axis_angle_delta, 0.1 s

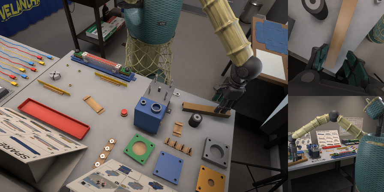R 847 120 66, -1 0 -100, -95 32 1, 58. Base. Camera 1212 -364 668, -60 18 -78, 19 98 8

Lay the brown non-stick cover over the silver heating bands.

position: 0.3 -0.1 -0.9
base: 0.0 0.0 0.0
